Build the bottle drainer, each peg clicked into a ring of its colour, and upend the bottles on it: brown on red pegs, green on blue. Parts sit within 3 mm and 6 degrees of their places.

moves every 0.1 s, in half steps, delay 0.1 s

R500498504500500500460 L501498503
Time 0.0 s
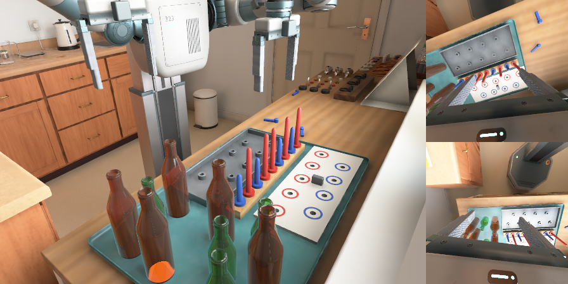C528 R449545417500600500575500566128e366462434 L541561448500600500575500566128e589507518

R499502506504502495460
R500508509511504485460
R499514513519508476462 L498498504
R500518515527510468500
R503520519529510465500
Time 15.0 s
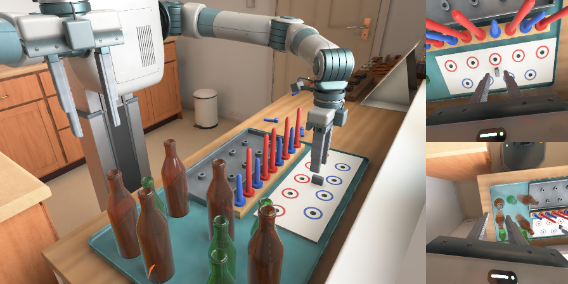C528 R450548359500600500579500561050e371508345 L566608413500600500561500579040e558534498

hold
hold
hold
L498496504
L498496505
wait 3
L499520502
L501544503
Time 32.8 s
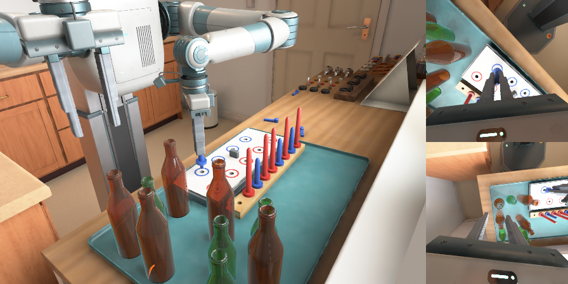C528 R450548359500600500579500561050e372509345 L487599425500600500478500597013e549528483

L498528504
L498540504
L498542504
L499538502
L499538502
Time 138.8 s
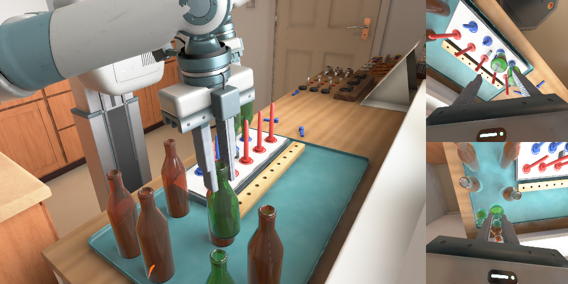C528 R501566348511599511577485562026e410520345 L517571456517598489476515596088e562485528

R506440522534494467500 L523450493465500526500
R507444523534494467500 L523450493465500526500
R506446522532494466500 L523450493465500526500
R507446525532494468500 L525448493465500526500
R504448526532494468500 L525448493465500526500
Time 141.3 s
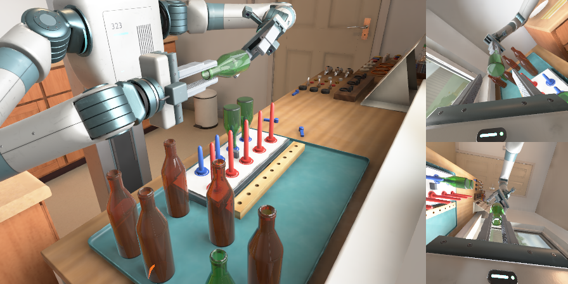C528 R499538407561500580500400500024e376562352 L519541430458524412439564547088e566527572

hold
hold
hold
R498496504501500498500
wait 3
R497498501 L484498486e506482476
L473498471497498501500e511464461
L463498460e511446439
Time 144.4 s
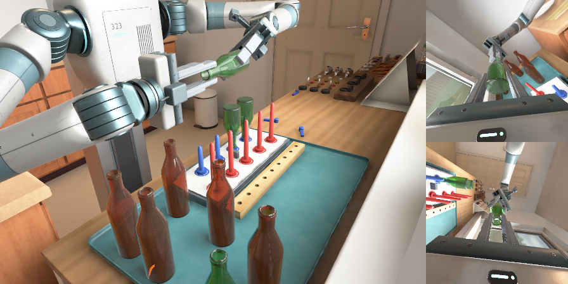C528 R499539407560500580500400500026e376562352 L509540417458522412438564545053e569524555

hold
R498498504 L498498504
R493498497 L499498506
R476496474 L506498516
R465502450497502503500 L511500525503500499500
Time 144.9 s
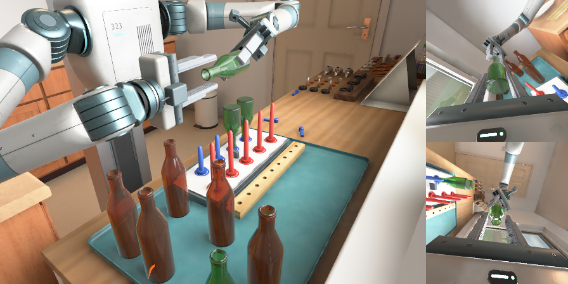C528 R498538406560499580500400499050e375562352 L509541418459522412438564545053e569524556

R472516429486504511500e480480496 L507504525509500495500
R490532423477504523500 L497510521516500488500
R504542421470504528500 L490518518526500481500
R511546420468506532500 L487524519533500475500
R509546419466506533500 L488528523536500472500e495424467
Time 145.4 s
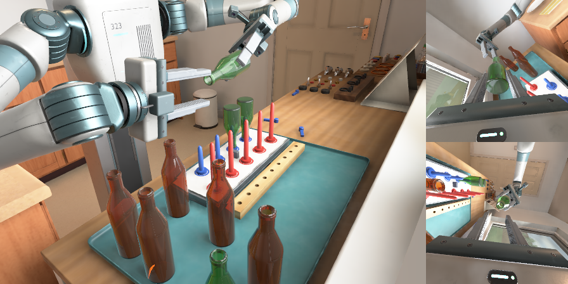C528 R496545389561520577515402514050e374554350 L510544422461537416444563554053e569513557

R507546420466506533500 L484528526537500470500
R505544419466506533500 L484526526537500470500
R506544417467508531500 L486526527537500470500
R506544417467508531500 L489524526538500473500
R506544417466506533500 L490524528538500473500e479420438
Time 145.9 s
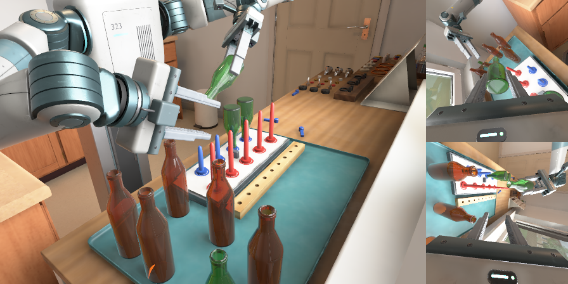C528 R498555371556552565538414536050e381545346 L507550427473566430458557571053e567497547

R506544417466506533500 L490524528539500471500
R506542417466506533500 L491524531537500470500
R504542417466508533500 L491524531537500470500
R502540416466508533500 L491522531537500470500
R504540417466506533500e564464498 L492520529537500470500
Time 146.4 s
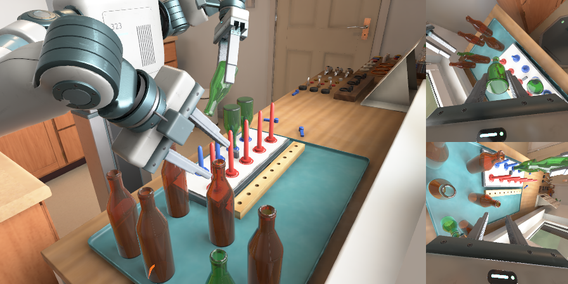C528 R499565352542577547558437552050e392538344 L505556432489587452468542585053e561480533

R503540418467506531500e560456498 L491520531539500471500
R501540422467506531500 L489520530538500473500e447440411
R500540426466506533500 L490520528538500473500
R498540434466506533500 L490522528537500470500
R499542443466506533500 L492524527537500470500
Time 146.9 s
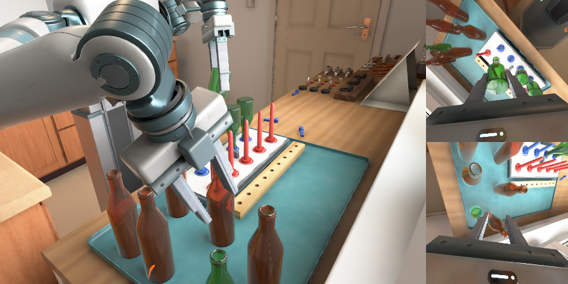C528 R499574335523594525572466561050e405530344 L503561438509597479475522594053e549467513

R498542451465506530500 L491526525537500470500
R495540461467506529500 L490530522536500472500
R493534475471504527500 L489532515530500476500
R495526487478504521500 L492530509523500482500
R497514497485502513500 L494520504514500489500
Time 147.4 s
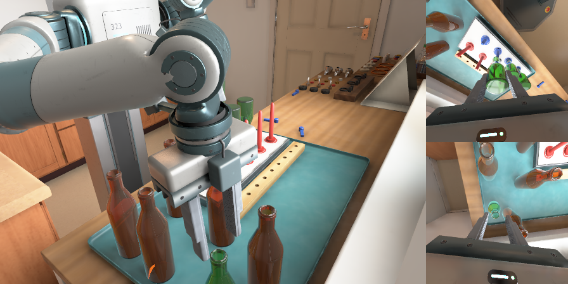C528 R498583326503600503578496562050e415527346 L501568441528596504477502597053e536464493

R499506502
L498502504
hold
hold
hold
hold
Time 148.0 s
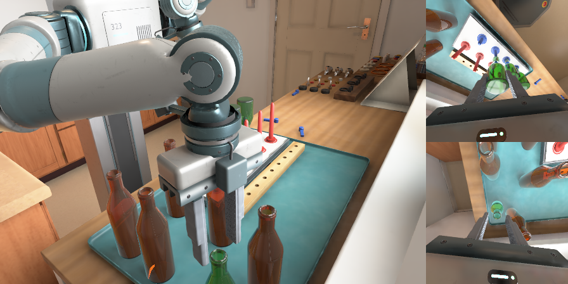C528 R498584326500600500579500562050e416527347 L501569441530595507478500597053e534465489

hold
hold
L500496504
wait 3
R498514504 L498518504e499510488
R500530504 L498544504e501522478
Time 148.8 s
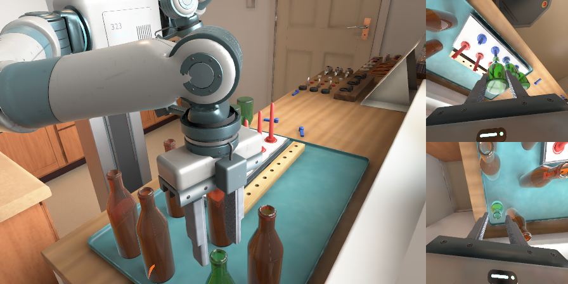C528 R498584326500600500579500562050e416528347 L501569441530595507477500597053e534465489

R500544504 L497576503
R500544504 L499592502498500499500
R500544504 L499590502
R500540504 L498576504
R500526504 L498554504
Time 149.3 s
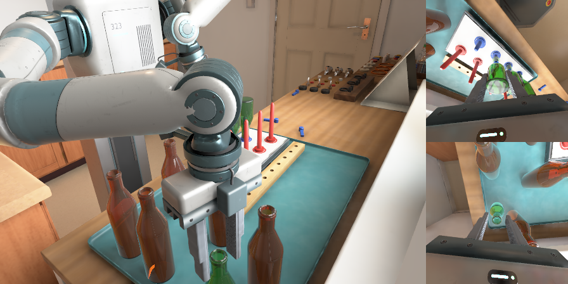C528 R498594327500600500579500562050e416532347 L501587441530595506477501597053e535476481

L498538504
L498520504
L498508504
hold
hold
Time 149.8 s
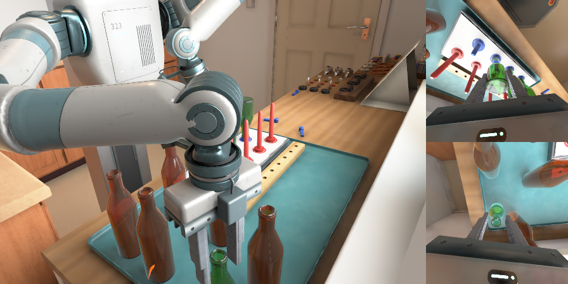C528 R498596327500600500579500562050e416533347 L501592442530595506477501597053e536479479

R499496502500500500460 L499500502500500500519
R499496502500500500460
R500496504498500499460
hold
hold
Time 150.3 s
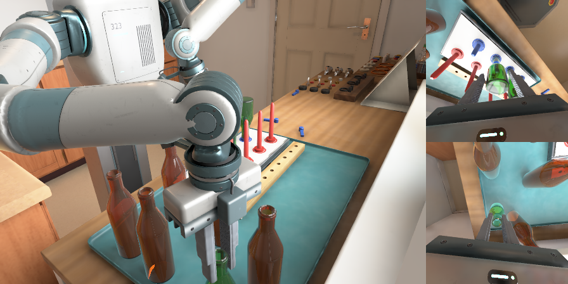C528 R498596327500600500579500562026e415533347 L501593441530595506477501597072e535479479

hold
hold
R499498502
hold
hold
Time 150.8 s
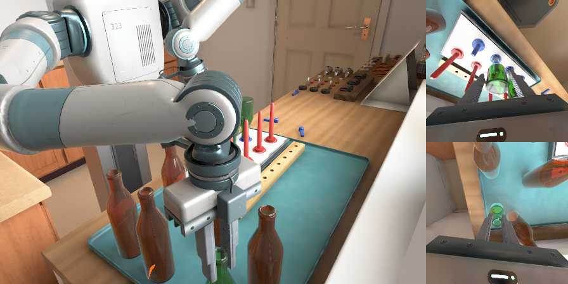C528 R498596327500600500579500562026e415533347 L501593442530595506477501597072e535479479

hold
hold
R499466502 L501470503499500502500e502480516
R499432502 L503442503497500503516e506460536
R500390504 L511414505490500509500e524446570
R499368508503500499500 L518408508481500513500
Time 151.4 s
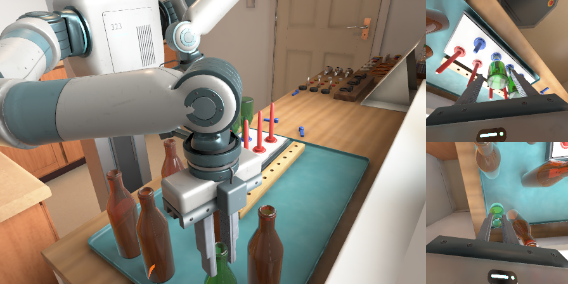C528 R498588326500600500579500562026e415529347 L501585441529596504477502597088e536474484

R501358513507500494500 L527414508473500521500
R504358521514498489500 L532428507470500524500
R505364528520496478500 L533440506467500525500
R504372537527494473500 L533446504467500525500
R502378540532494468500 L531448503467500525500
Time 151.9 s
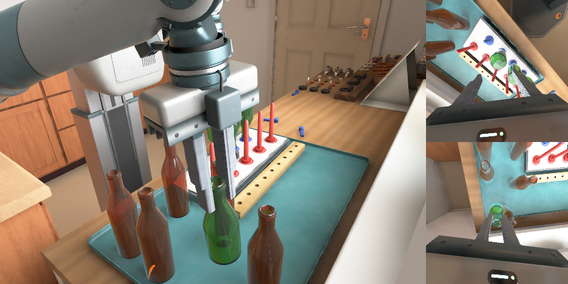C528 R499559331511599511577485562026e414518346 L508570442512598483476520595088e551470513

R502384545534494467500 L533450506467500525500e555534638
R502392549535494465500 L534450506467500525500e548540635
R504406556535494465500 L534450506466500527500e542548634
R502426564534494467500 L533448506466500527500
R501446572534494467500 L533448506467500525500
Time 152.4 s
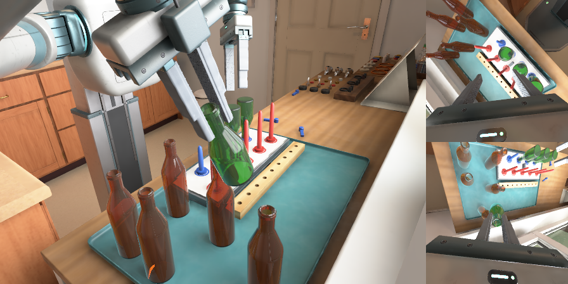C528 R500537341534587536566451557026e406517344 L515559443494591459470537588088e561479542

R499466582534494467500 L533448506465500524500
R496482588535494465500 L534448506465500524500
R495496596535492465500 L534446506465500526500
R493504602535492465500 L533446506466500527500
R492510603535492465500 L530448502466500527500
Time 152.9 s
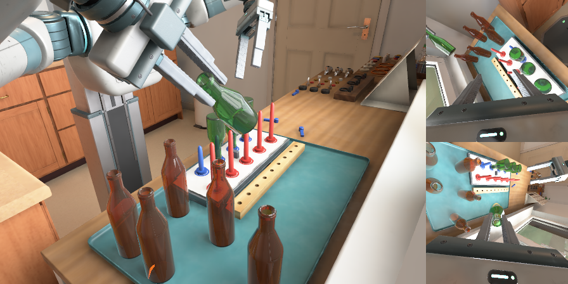C528 R500533360551565557547424544026e393529343 L522548444478575438462552577088e564493566

R492510603535494465500e435572509 L525450498467500525500
R491512601535494465500e438570512 L519456491465500524500e499558552
R491510601536494468500 L510462482465500524500e500554535
R489512600536492468500 L495472472465500526500
R489512600534492467500 L482482457466500527500
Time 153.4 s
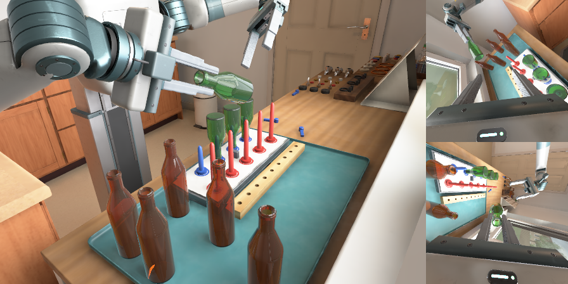C528 R498536381560534573525406523026e379544346 L526539441466553422451561562088e563505577

R489512600535492465500 L463496440466500527500
R489510595534494467500 L449506427467500525500
R489506580530494472500 L444512429471500520500
R490504559520496478500 L451512442478500516500
R493500536513498486500 L466506463484500511500
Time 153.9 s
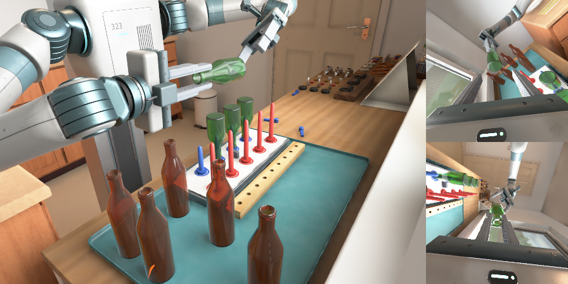C528 R496538399561503579502400502026e374561352 L517540427459528413441564549088e567515568

R496500520 L479502482
R498498510503498497500 L491500496
hold
hold
hold
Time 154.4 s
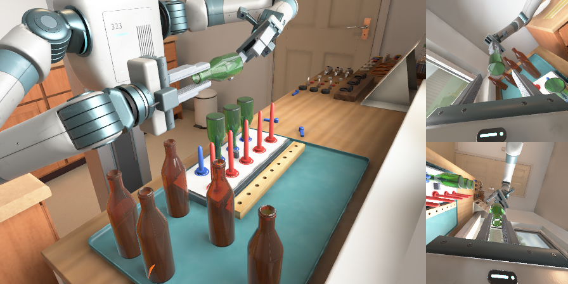C528 R495538402560499580499400499026e374564353 L515540424458524412439564546088e568515565

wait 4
L496498500
hold
hold
hold
L497498503
